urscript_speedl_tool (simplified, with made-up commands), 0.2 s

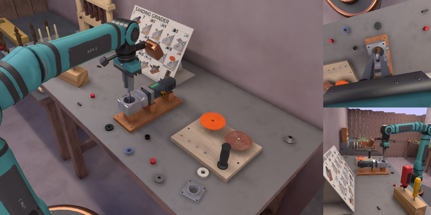R -123 631 911, 0 100 0, -67 0 74, 18. Base. Camera 810, 0 63 78, 100 0 0

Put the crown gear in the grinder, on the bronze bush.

speedl(in_tool([-0.093, -0.125, -0.017, 0.00, 0.00, -0.16]), a=5)
rq_move(163)
set_base([0.000, 0.000, 0.00])
